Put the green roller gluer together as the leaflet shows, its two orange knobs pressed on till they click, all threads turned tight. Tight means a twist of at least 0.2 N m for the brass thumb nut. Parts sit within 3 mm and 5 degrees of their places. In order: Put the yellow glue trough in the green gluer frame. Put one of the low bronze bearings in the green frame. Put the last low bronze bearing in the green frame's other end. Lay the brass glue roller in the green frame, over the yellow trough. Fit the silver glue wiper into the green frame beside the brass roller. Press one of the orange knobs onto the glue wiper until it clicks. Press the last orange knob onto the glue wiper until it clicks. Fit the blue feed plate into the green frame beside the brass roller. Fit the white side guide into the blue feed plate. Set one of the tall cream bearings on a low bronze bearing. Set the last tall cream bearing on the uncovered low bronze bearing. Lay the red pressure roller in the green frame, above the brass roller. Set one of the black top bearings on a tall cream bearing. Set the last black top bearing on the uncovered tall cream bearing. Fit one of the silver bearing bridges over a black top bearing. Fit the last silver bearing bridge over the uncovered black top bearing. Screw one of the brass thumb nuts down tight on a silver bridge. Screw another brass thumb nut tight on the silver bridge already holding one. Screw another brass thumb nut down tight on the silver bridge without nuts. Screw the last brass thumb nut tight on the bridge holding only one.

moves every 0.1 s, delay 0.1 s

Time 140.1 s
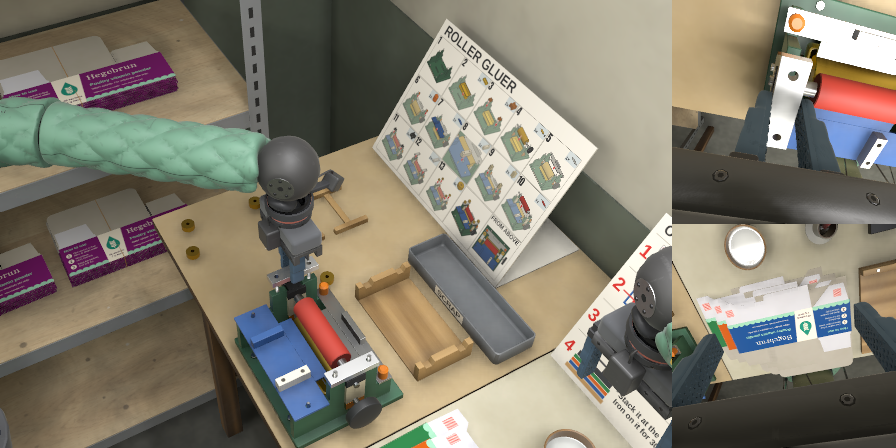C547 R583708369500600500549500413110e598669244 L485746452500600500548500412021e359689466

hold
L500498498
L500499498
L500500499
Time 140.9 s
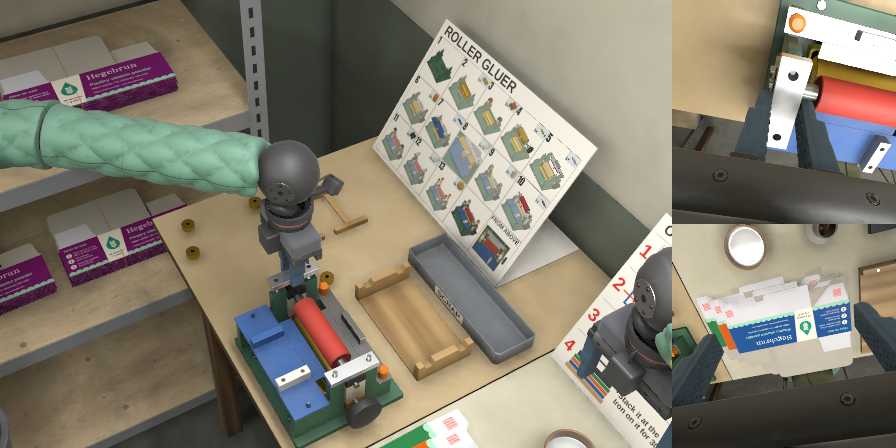C547 R583708369500600500549500413110e598669244 L485749452500600500549500413021e359689466

L500509499
L500508499
hold
hold
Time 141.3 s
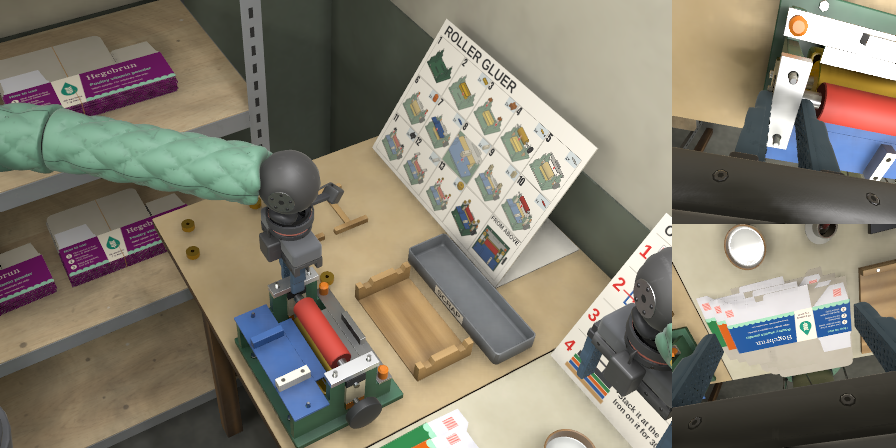C547 R583708369500600500549500413110e598669244 L485753452500600500549500413021e360690466

L499499499500500500510
hold
hold
hold
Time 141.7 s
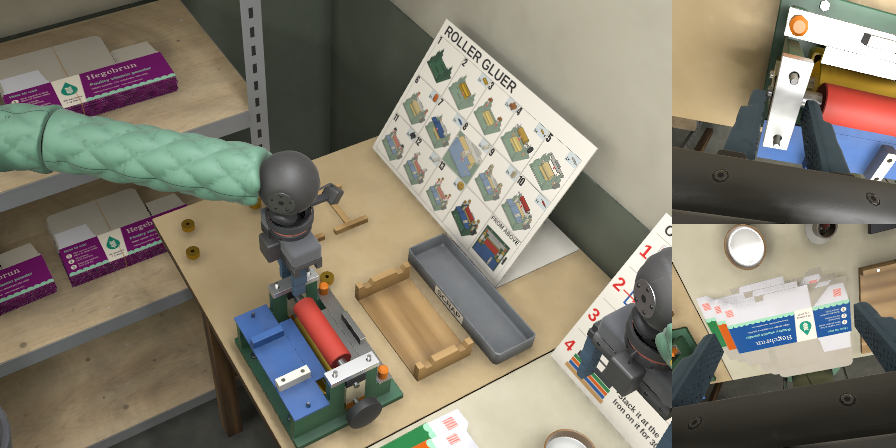C547 R583709369500600500549500413110e598669244 L485753452500600500549500413031e360690466

hold
L500498498
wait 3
L499485502500496500500
L497474507500490500509
L492478524500479500500
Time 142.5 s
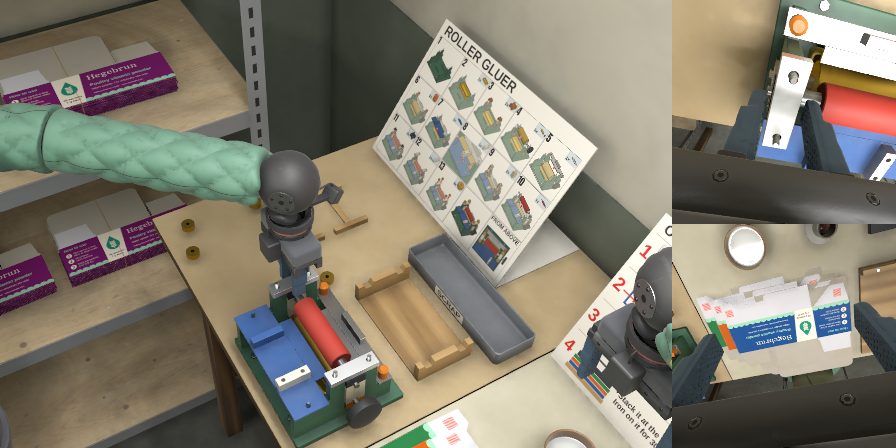C547 R583709369500600500549500413110e598669244 L485751452500600500550500414031e360690466

L487492540500470500500
L484503549500467500500
L484509552501468500500
L485513550501471500500
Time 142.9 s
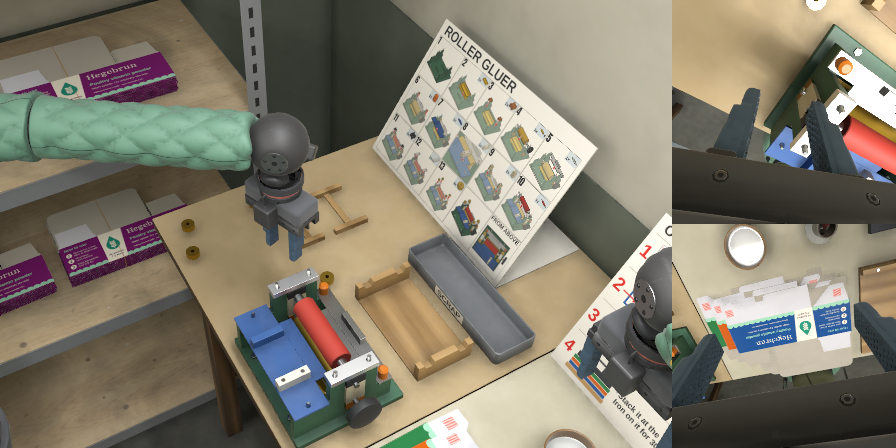C547 R583708369500600500549500413110e598669244 L481747467500600499579499439040e354688464

L485515549500473500500
L484516550500473500500
L484517549501473500500
L484519549501473500500
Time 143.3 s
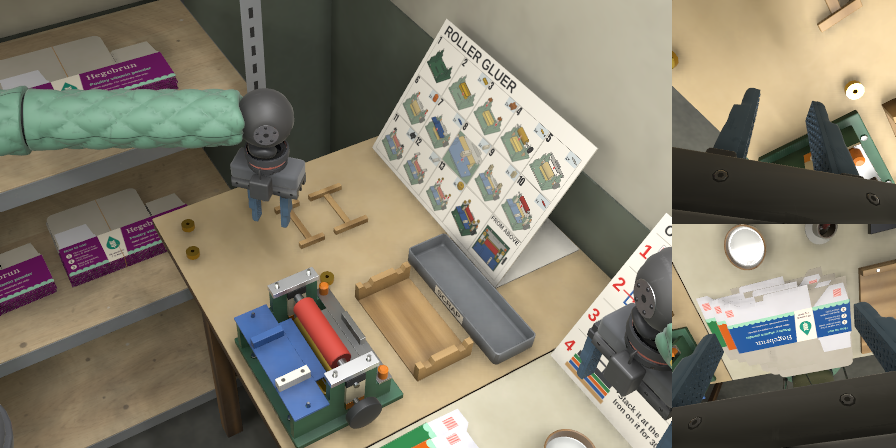C547 R583709369500600500549500413110e598669244 L474754489500600499597500476040e351688462

L485520549501473500500
L486522547501472500500
L486523545501471500500
L488523537501472500500
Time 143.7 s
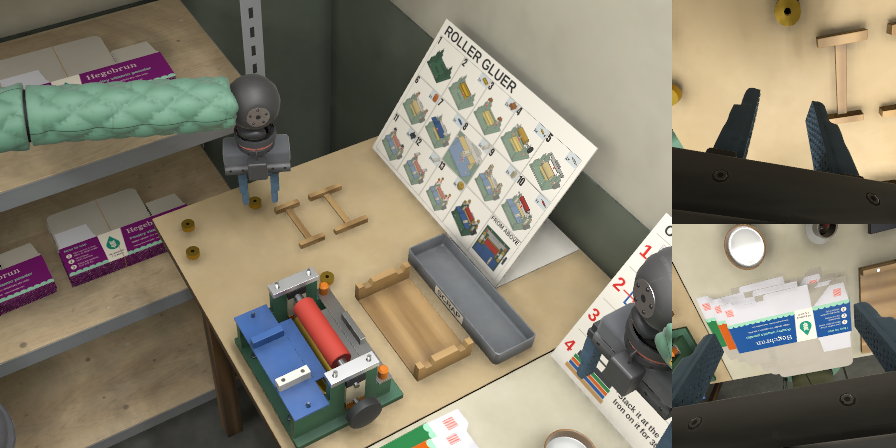C547 R583708369500600500549500413110e598669244 L468763510500600499599500516040e351689463

L491519527501475500500
L495511514501484500500
L499502504
hold
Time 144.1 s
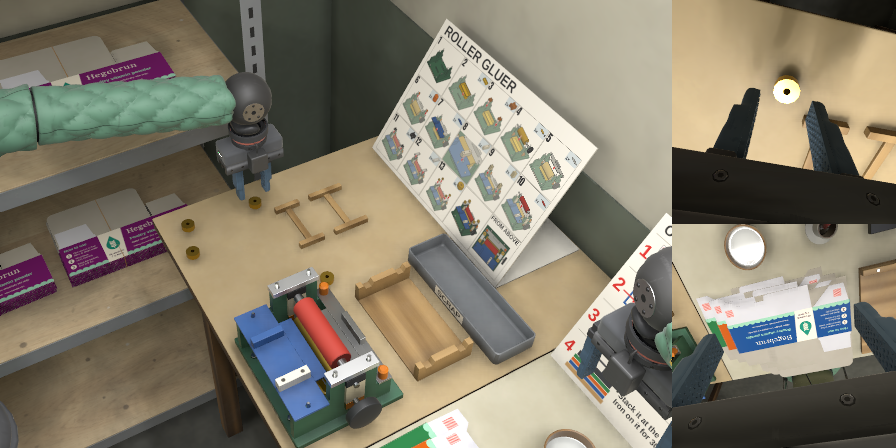C547 R583709369500600500549500413110e598669244 L464771522500600499588500548040e354691464

hold
hold
L500499499500500500500
L500503499500498500500
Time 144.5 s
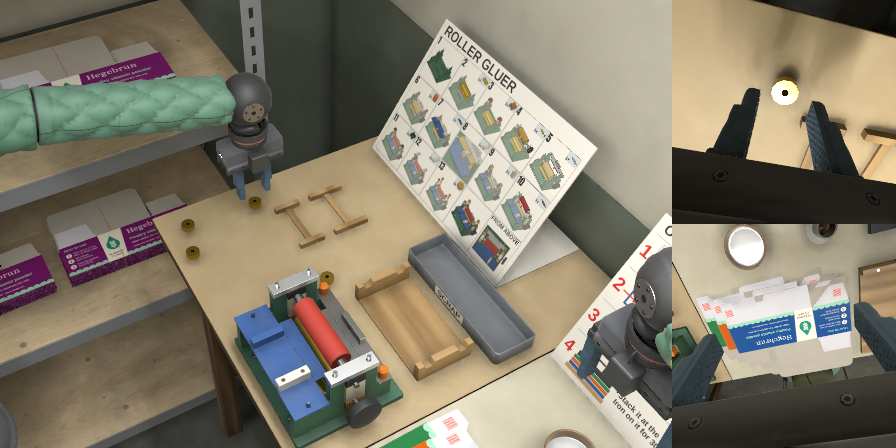C547 R583708369500600500549500413110e598669244 L464771522500600500587500549040e354691464

L500511499500496500500
L500516499500496500500
L500516499500497500500
L500512499
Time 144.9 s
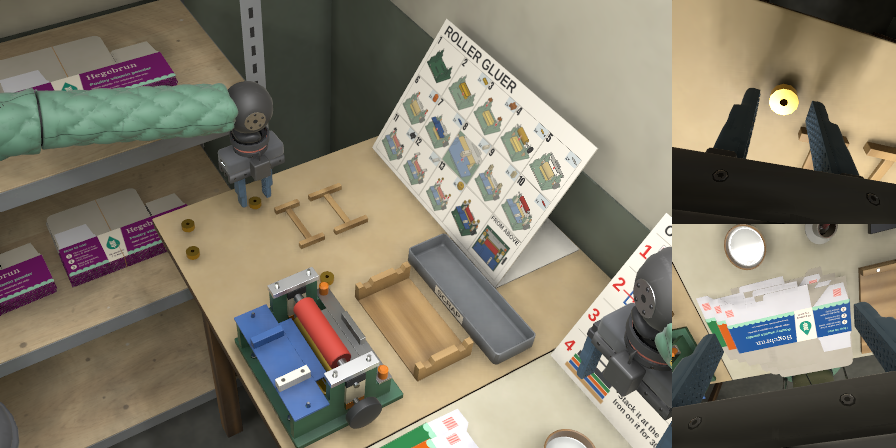C547 R583709369500600500549500413110e598669244 L465777522500600500585500553040e355692464

L499507499
L499502499
hold
hold
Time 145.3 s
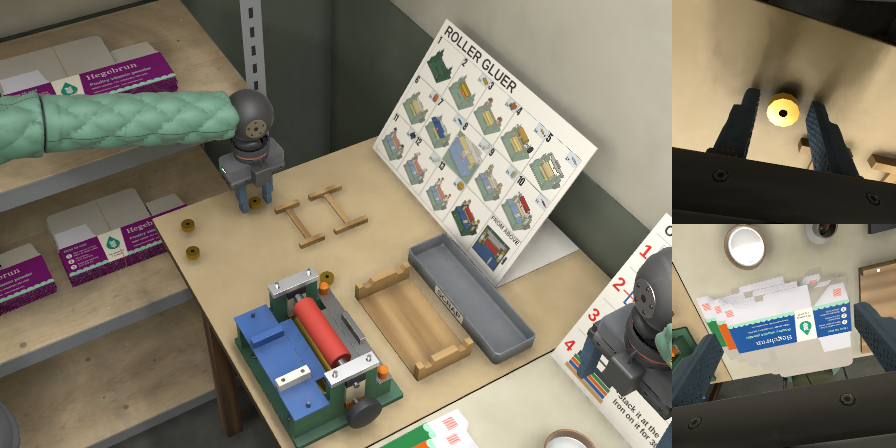C547 R583708369500600500549500413110e598669244 L465780522500600500585500553040e356693464

L499498499500500500460
hold
hold
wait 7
L500488497
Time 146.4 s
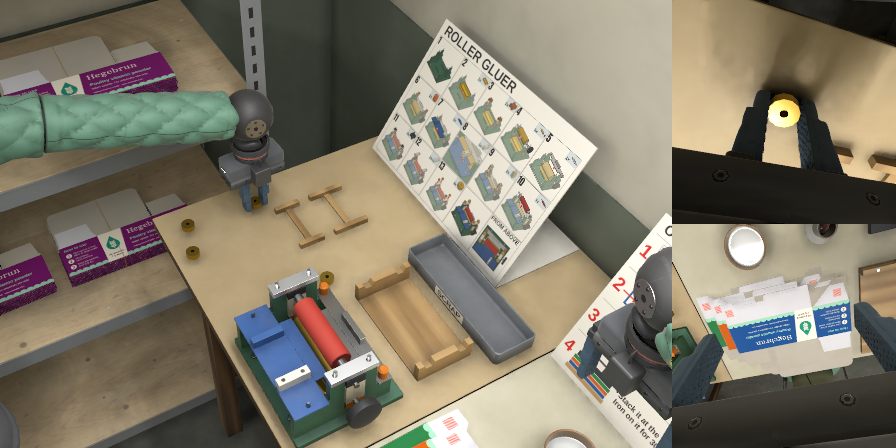C547 R583708369500600500549500413110e598669244 L464780523500600500585500553024e356693464

L502477494500499500500
L507470482500496500500
L512469468500494500500
L515471460500493500500
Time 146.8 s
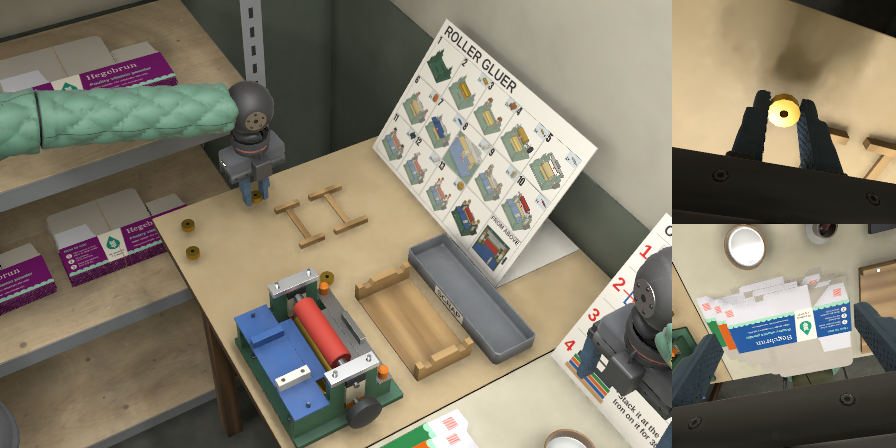C547 R583708369500600500549500413110e598669244 L466773520500600500583500556024e354692464

L517472456500493500500
L518474455500493500500
L518475455500494500500
L518475454499494500500
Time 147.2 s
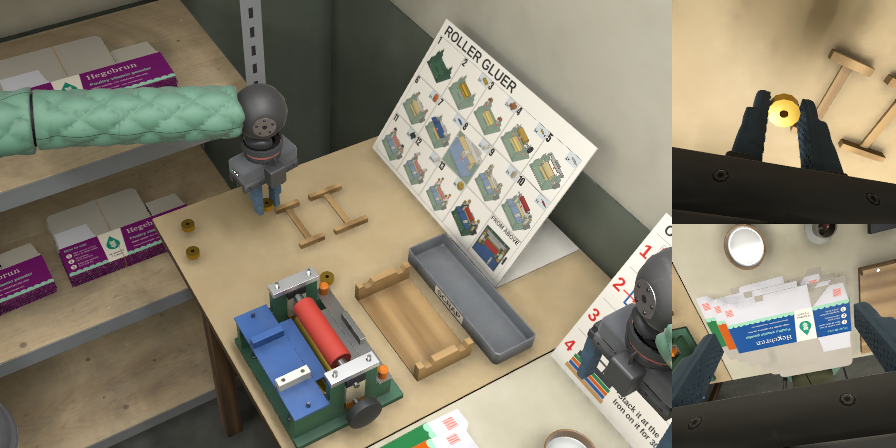C547 R583708369500600500549500413110e598669244 L473762502500600501577500564024e353690463

L517476454499494500500
L518477454499494500500
L518477453500494500500
L519478452500494500500e520503508
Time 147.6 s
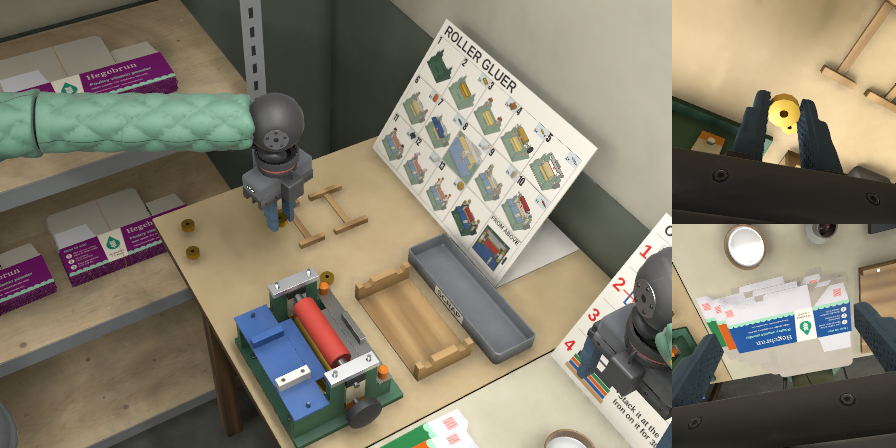C547 R583708369500600500549500413110e598669244 L480753484500600500571500570024e355690464

L518480453500493500500e522502508
L518482455499493500500
L517486457499493500500
L512496468500494500500
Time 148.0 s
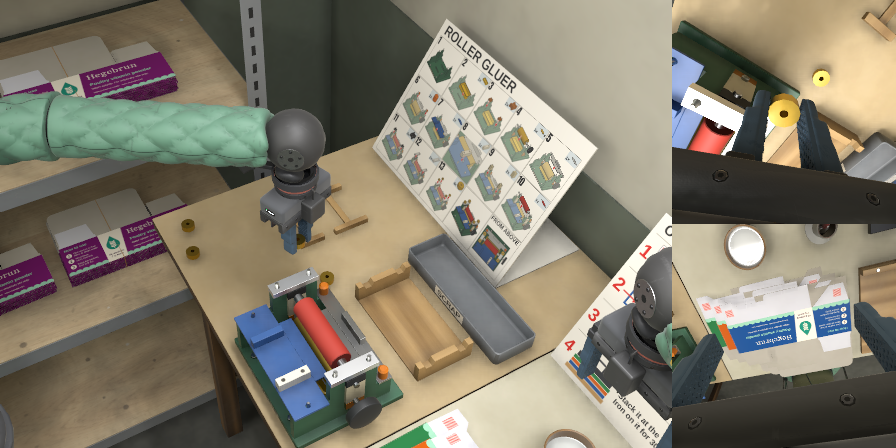C547 R583709369500600500549500413110e598669244 L488745464500600500564500577024e361691466

L507505480500495500500
L502505491
hold
hold
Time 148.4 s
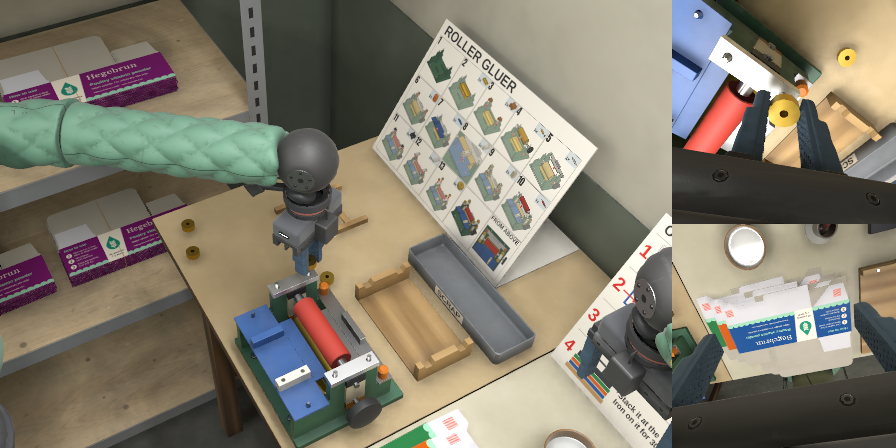C547 R583709369500600500549500413110e598669244 L492746455500600500558500581024e366692468

hold
L500499499
L500501499
L499503499
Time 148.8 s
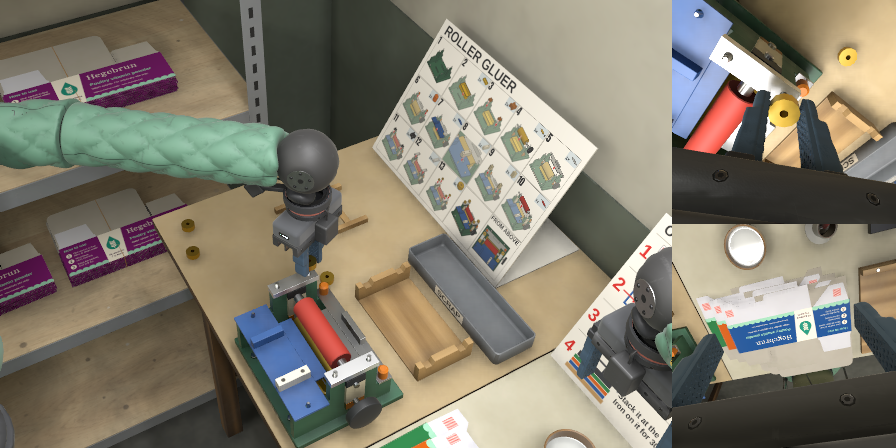C547 R583708369500600500549500413110e598669244 L492746455500600500559500581024e366692468

L499504499
L499504499
L500504499
hold
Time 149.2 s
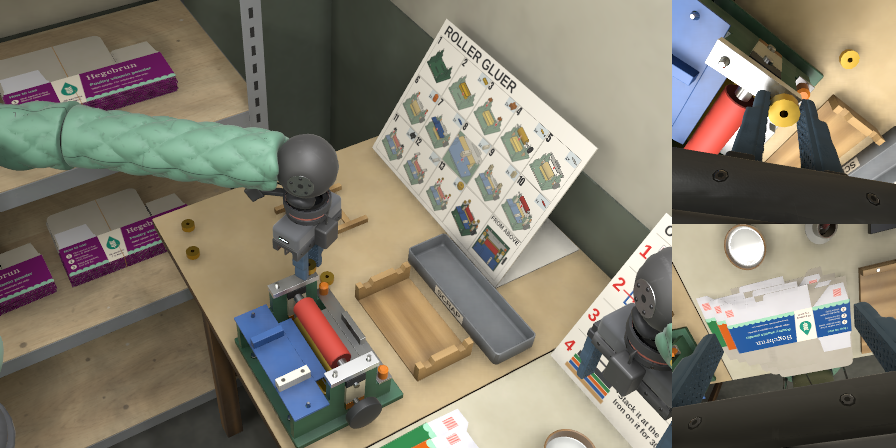C547 R583708369500600500549500413110e598669244 L491749455500600500559500581024e366693468

L500500499
hold
hold
L500500499500523500500
L500500499500546500500
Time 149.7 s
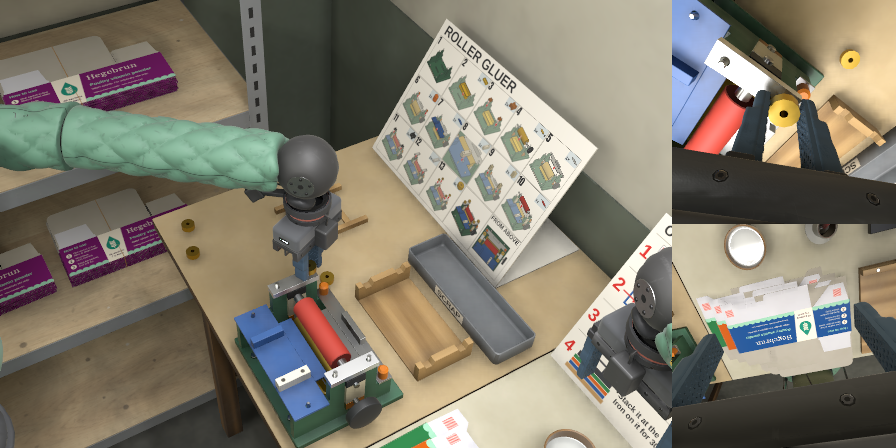C547 R583709369500600500549500413110e598669244 L492749455500600500561500579024e366693468

L500500499500556500500
L500500499500558500500e505500502
L500500499500559500500
L500500499500559500500
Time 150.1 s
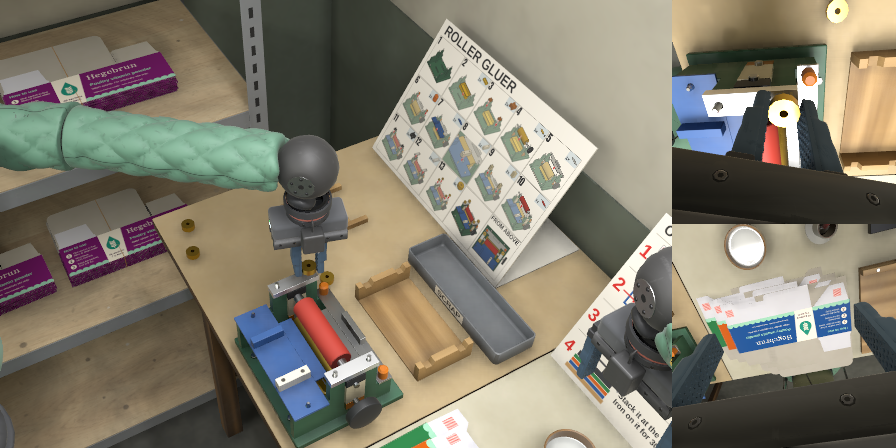C547 R583708369500600500549500413110e598669244 L492749455500600500599500511024e366693468

L500500499500558499500
L500500499500558499500
L499500499500558500500
L499500499500558500500e506499502
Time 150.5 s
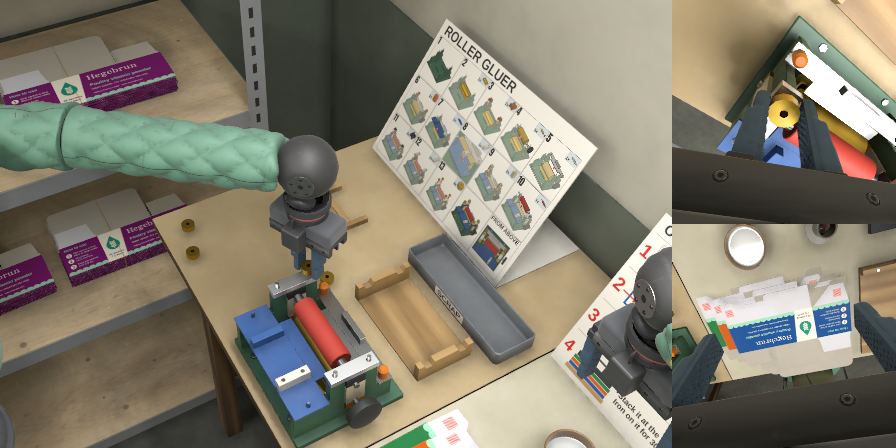C547 R583709369500600500549500413110e598669244 L492749455500600500575500433024e366693468

L499500499500559500500
L499500499501558500500
L499500499501558500500
L499500499500559500500
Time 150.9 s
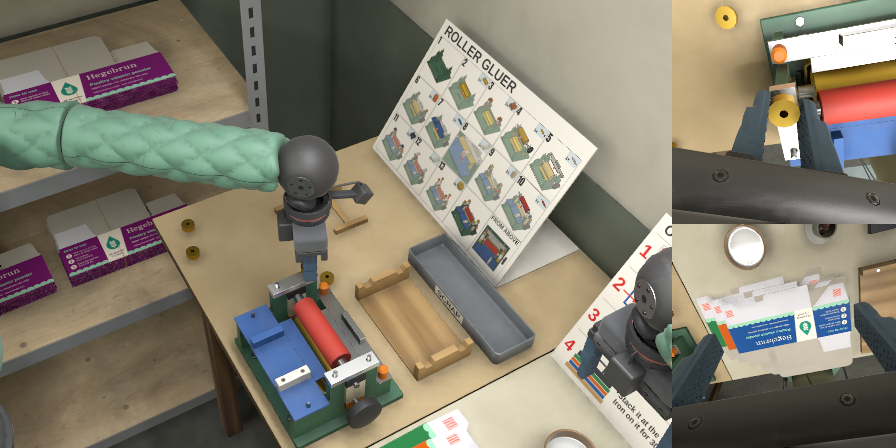C547 R583708369500600500549500413110e598669244 L492749455500600500500500400024e366692468

L499500499500558500500
L499500499500559500500
L499500499500558500500
L499500499500558500500e506499502
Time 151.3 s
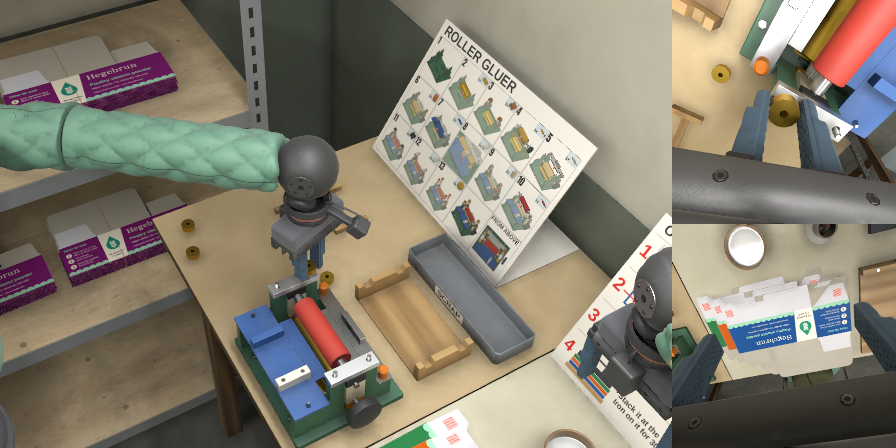C547 R583708369500600500549500413110e598669244 L492749455500600500426500433024e366693468

L500500499500559500500
L500500499501557500500
L500500499500558499500
L500500499500559500500
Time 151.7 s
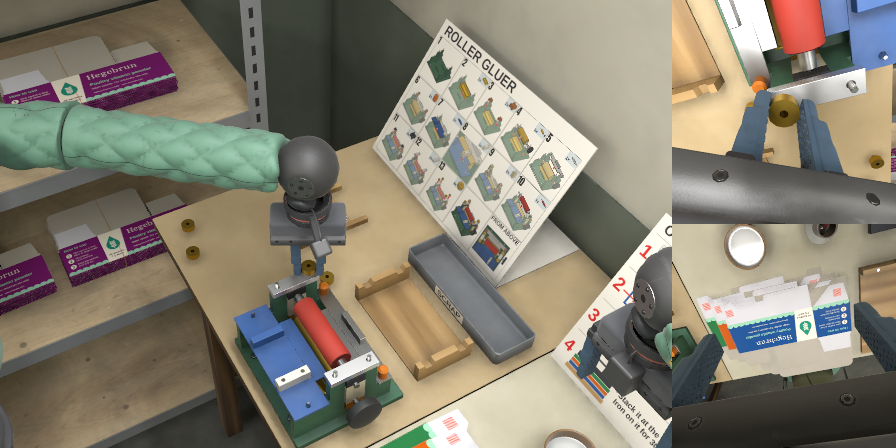C547 R583708369500600500549500413110e598669244 L492749455500600500400500510024e366692468

L499500499500559500500
L500499499500558499500
L500499499500557499500e505498502
L500499499500555499510
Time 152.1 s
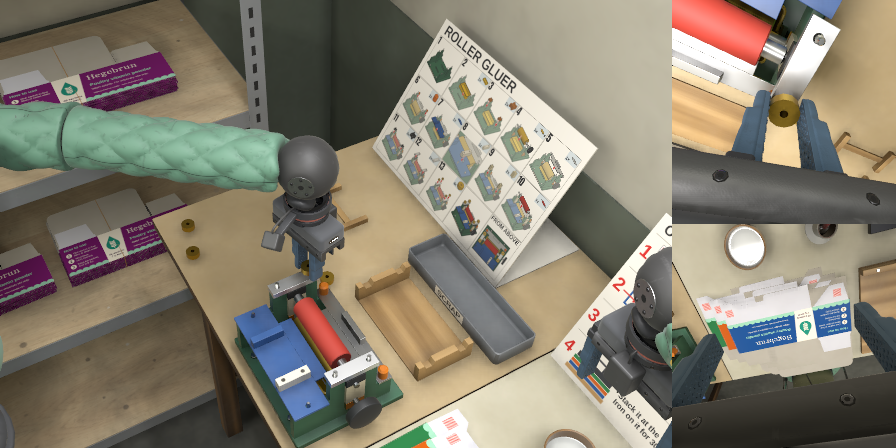C547 R583709369500600500549500413110e598669244 L492749455500600500441500581024e366693468

L500499499500534500506
L500499499500514500500
hold
L499498498501496499500
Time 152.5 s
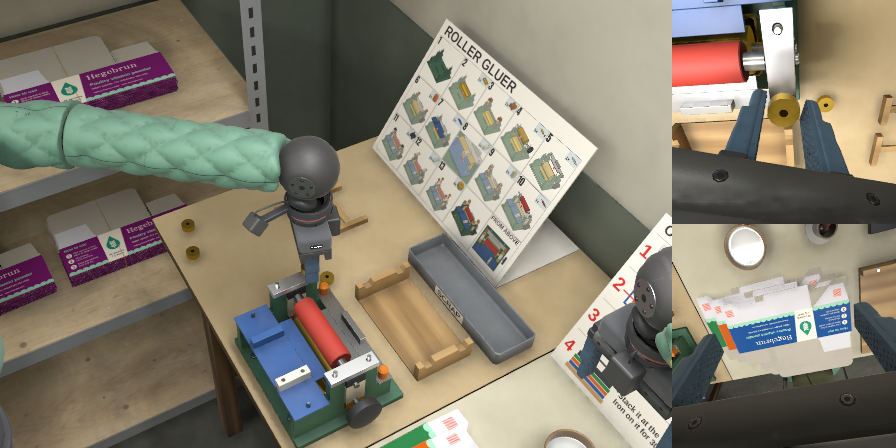C547 R583709369500600500549500413110e598669244 L492749456500600499479500598030e366692468

L499498498501477500500
L499498499500456500500
L500499499500445500500
L500498499500442500500
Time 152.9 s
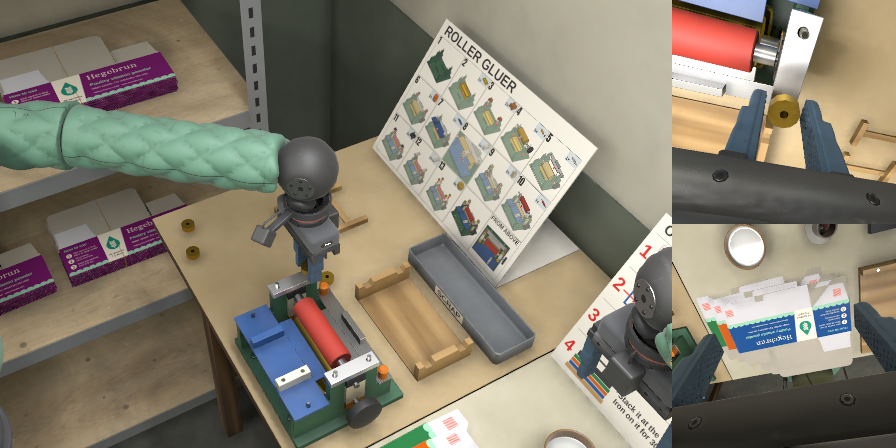C547 R583708369500600500549500413110e598669244 L491749455500600500441500580030e366692468

L500498499500442500500
L499498499500442500500
L499498498500443500500e506499502
L500498498500442500500
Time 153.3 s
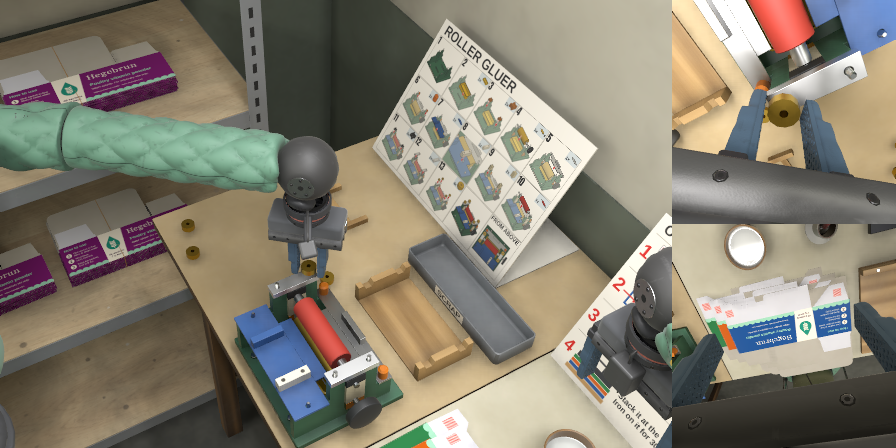C547 R583709369500600500549500413110e598669244 L491749456500600500400500510030e366693468

L500498499500442500500
L499499499500443500500
L499499499500442500500
L500498499500442500500
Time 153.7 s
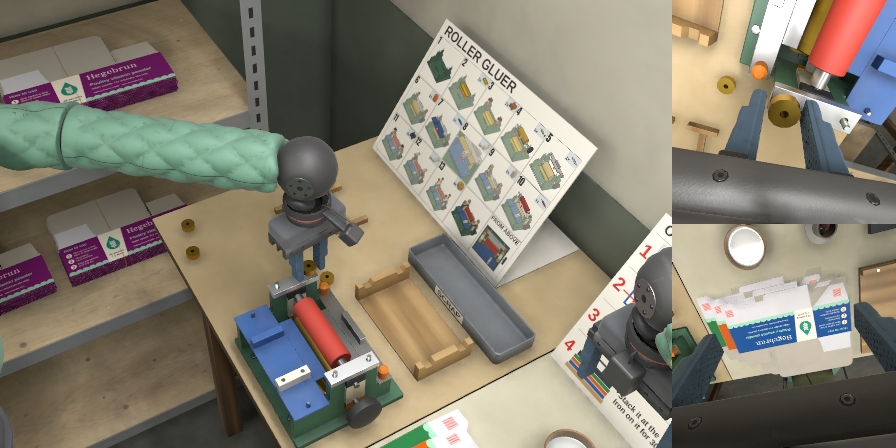C547 R583708369500600500549500413110e598670244 L491749455500600500426500433030e365692468

L500498499500442501500
L500498498500443501500e507501502
L500498498500443500500
L499498498500443500500
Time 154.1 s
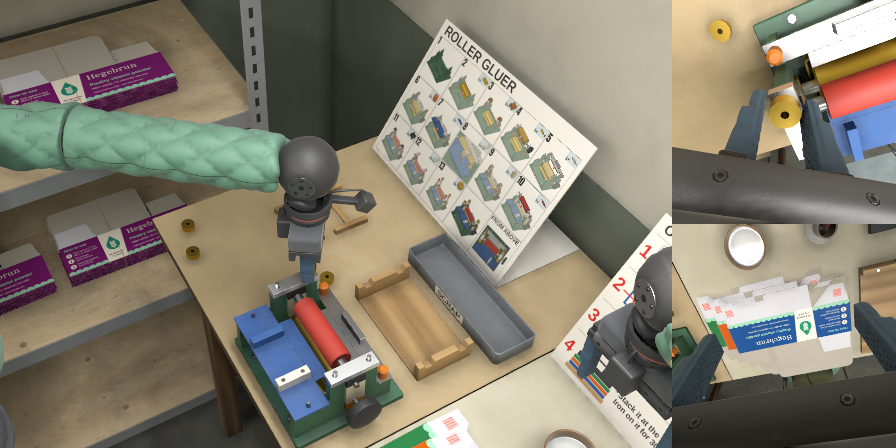C547 R583708369500600500549500413110e598669244 L492749456500600500501500400030e366693468

L499499499500442500500
L500498499500442500500
L500499499500442500500
L500498498500442500500e506500502
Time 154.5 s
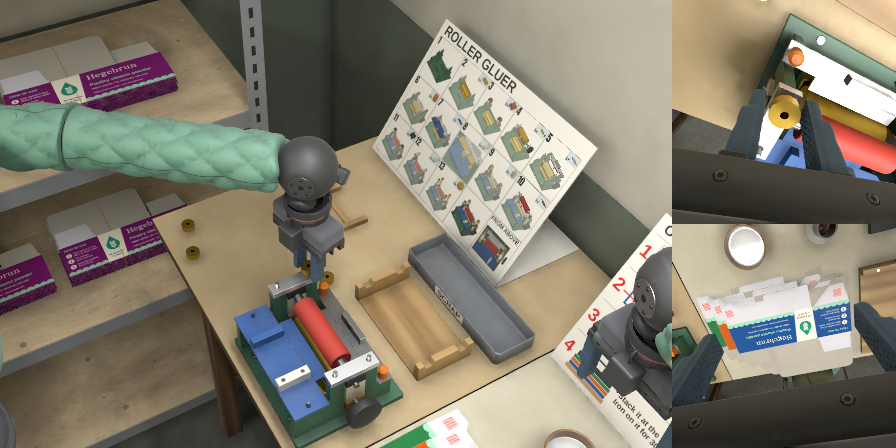C547 R583708369500600500549500413110e598669244 L492749456500600500575500434030e366693468

L499497498500443500500
L499497499501442500500
L499499499500441500500
L500499499500442500500
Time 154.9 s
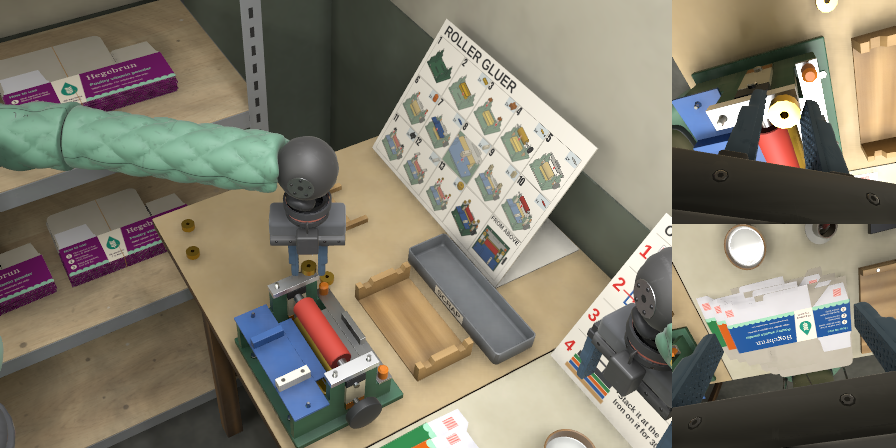C547 R583708369500600500549500413110e598669244 L491749455500600500599500511030e366692468

L500498499500442500500
L500498498500447500500e506500502
L500498498500465500500
L499498498501486500500
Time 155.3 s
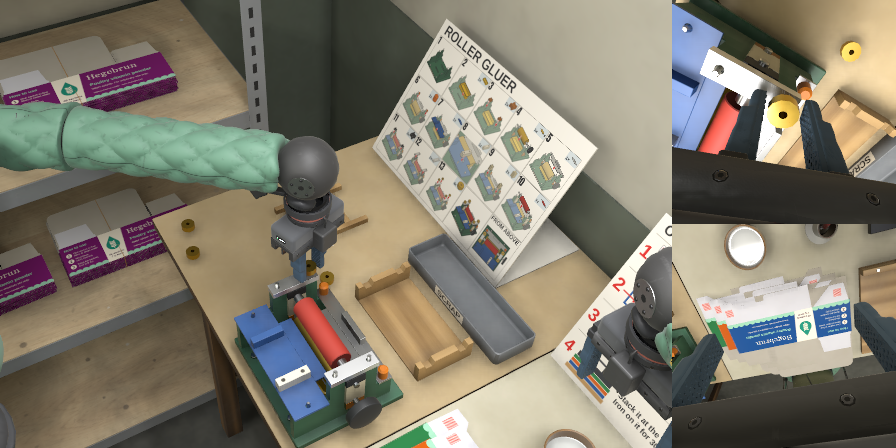C547 R583709369500600500549500413110e598669244 L492749455500600500562500578030e366693468

hold
L499498499500500500470
hold
hold
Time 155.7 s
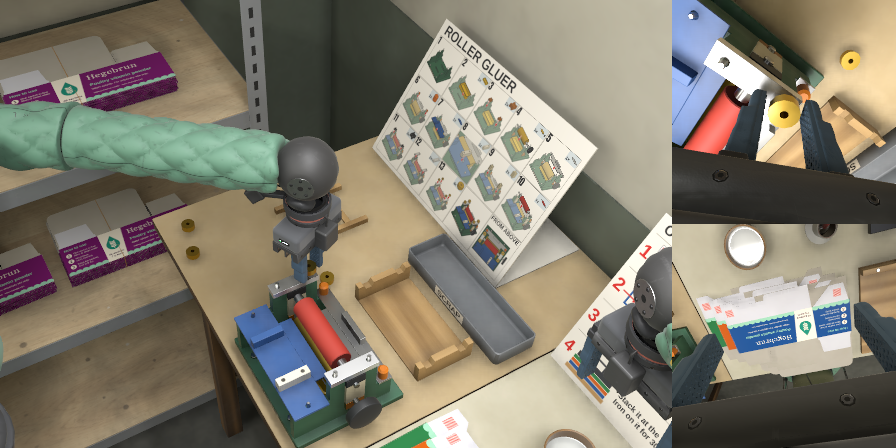C547 R583708369500600500549500413110e598669244 L491749455500600500558500581024e366692468

hold
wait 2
L500499499500524500500
L500499499500547500500
L500499499500557500500
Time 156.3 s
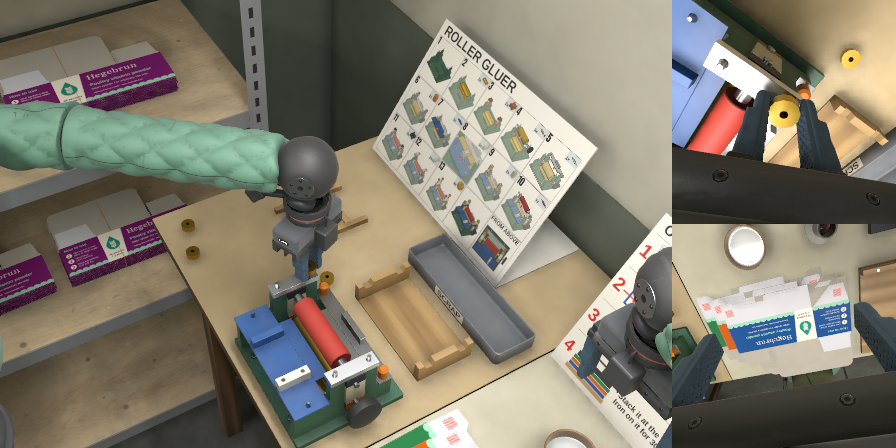C547 R583708369500600500549500413110e598669244 L492749455500600500567500574023e366692468

L500498499500558500500
L500498499500557500500
L500498499500557500500e505500502
L500498499500558500500
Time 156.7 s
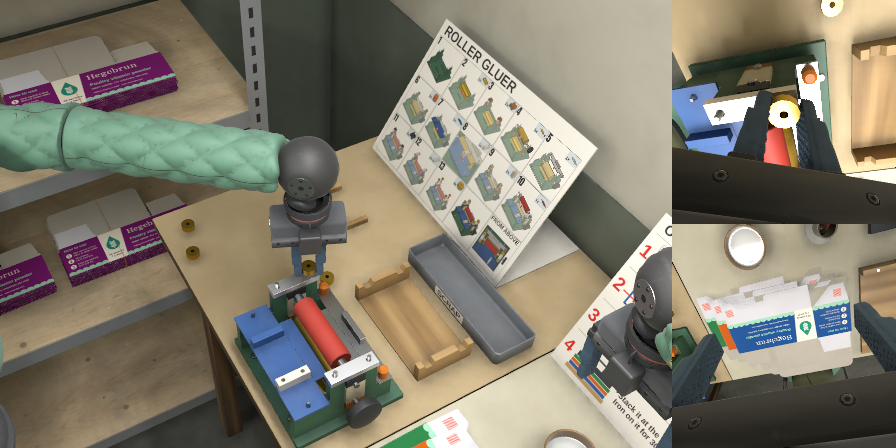C547 R583709369500600500549500413110e598669244 L492749455500600500600500500023e366693468

L500498499500558500500
L499498499500558500500
L499498499500557500500
L499498499500557500500
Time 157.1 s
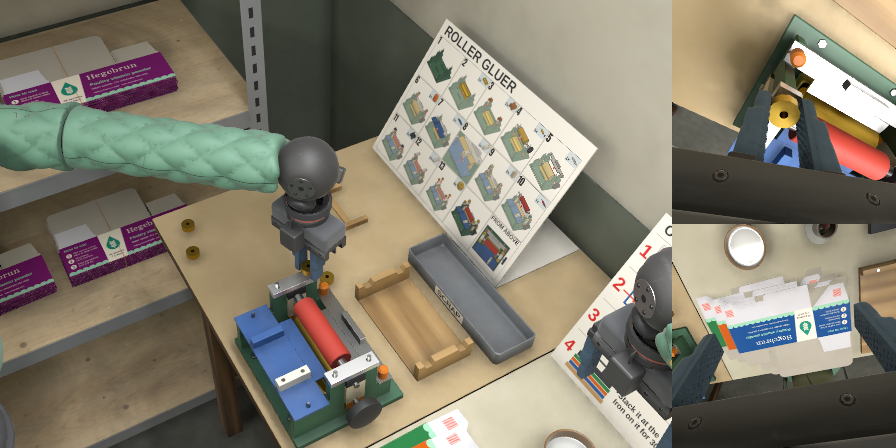C547 R583709369500600500549500413110e598669244 L492749455500600500566500425023e366693468

L499498499500557500500e506499502
L499498499500556500500
L499498499500557500500
L499498499500557500500
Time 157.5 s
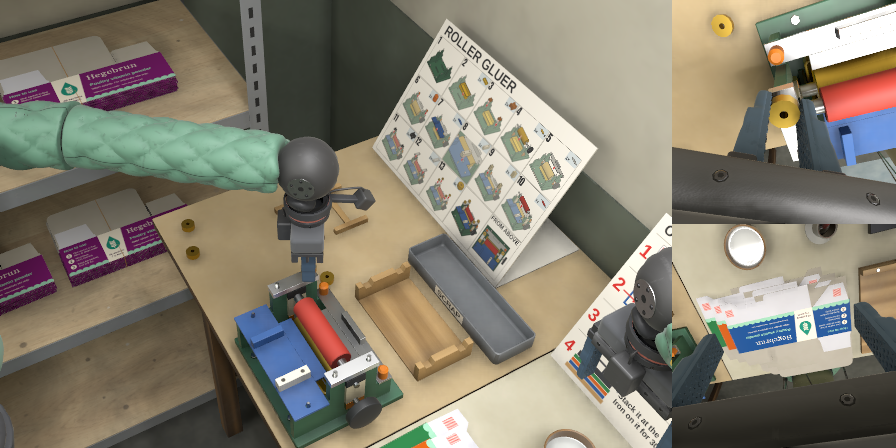C547 R583709369500600500549500413110e598669244 L492749455500600500489500401023e366692468

L499498499500558500500
L499498499500557500500
L499498499500557500500
L499498499500558500500e506499502
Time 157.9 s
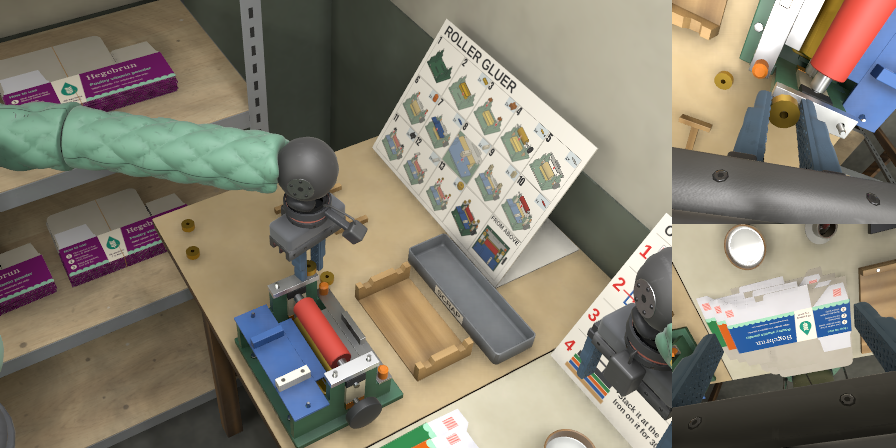C547 R583708369500600500549500413110e598669244 L492749455500600500419500441023e366693468

L500498499500558500500
L500498499500558500500
L500498499500559500500
L500498499500557500500
